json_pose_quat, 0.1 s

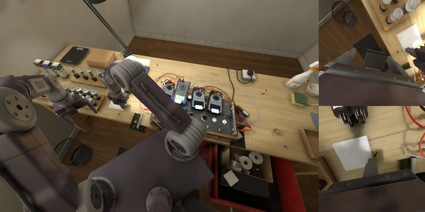R 488 -52 817, 0 0 -100, -71 -71 0, 0. L 458 154 947, 0 0 -100, 0 -100 0, 110. Camera -1 -34 1551, 43 -27 -86, -53 -85 0
{"right": {"position": [0.488, -0.052, 0.817], "rotation": [0.000, 0.923, -0.384, 0.000], "gripper": 0.000}, "left": {"position": [0.458, 0.154, 0.947], "rotation": [0.001, 1.000, 0.000, -0.001], "gripper": 0.110}}

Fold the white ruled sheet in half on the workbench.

{"right": {"position": [0.497, -0.061, 0.831]}, "left": {"rotation": [0.000, 1.000, 0.000, -0.001]}}
